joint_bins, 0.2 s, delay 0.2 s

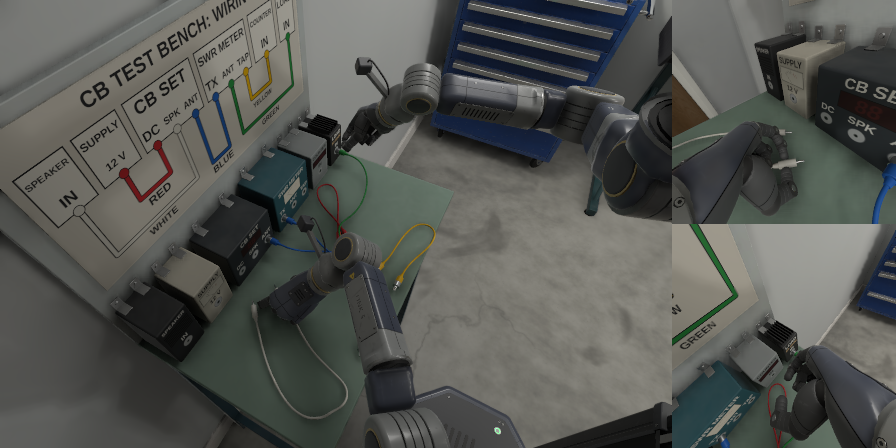R joints 73 66 -86 94 47 -63 107, 568 -356 1020, 45 50 -74, 39 -85 -34, 12, tips 17 28 106, 17 66 108, 6 43 74, -10 40 66, -21 39 60. L joints -31 36 -26 53 -30 -87 133, 549 -34 855, 43 -16 -89, -34 -94 0, 4, tips 19 -32 106, 23 -58 108, 7 -45 63, -10 -43 56, -22 -42 51. Torso joints 669. Base. Camera 270 230 1602, 29 -53 -80, -88 -47 -1

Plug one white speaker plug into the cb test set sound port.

128 128 128 128 128 128 128 33 128 128 128 128 128 128 128 128 128 128 128 128 128 128 128 129 127 128 130 128 128 128 28 128 129 128 128 128 128 128 128 128 128 128 128 128 128 128 128 128 128 128
